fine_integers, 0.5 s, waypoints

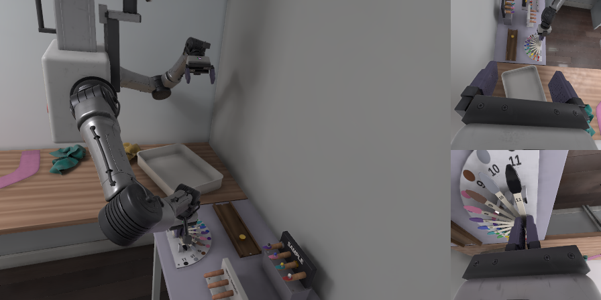R 290 -331 872, -2 21 -98, -99 -10 0, 7. L 453 84 1306, -4 -80 -60, -100 8 -4, 94. Base. Camera 49 -1103 1614, 39 81 -45, 92 -36 14
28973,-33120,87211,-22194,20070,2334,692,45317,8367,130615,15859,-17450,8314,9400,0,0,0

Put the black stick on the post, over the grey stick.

28930,-33149,86755,-22218,20049,2331,0,45316,8341,130609,15856,-17448,8318,9400,-5,0,-1
